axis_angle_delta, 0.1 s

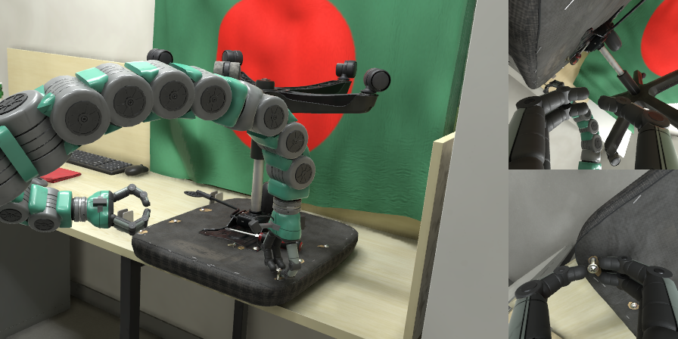R 656 -589 77, 0 0 -100, 67 75 0, 15, tips 0 -17 130, 12 15 131, -12 15 130. L 681 -235 152, 58 -82 1, 58 42 70, 11, tips 0 15 130, 12 -13 131, -12 -14 131. Camera -406 -931 591, 90 36 -25, 39 -92 7

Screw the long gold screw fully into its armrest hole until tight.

right position: 0.1 0.2 0.0; rotation: -0.01 -0.01 1.00 30.0; gripper: 1.5; thumb: 0.0 0.0 0.0; index: 0.0 0.0 0.0; middle: 0.0 0.0 0.0
left gripper: 1.1; thumb: 0.0 0.0 0.0; index: 0.0 0.0 0.0; middle: 0.0 0.0 0.0
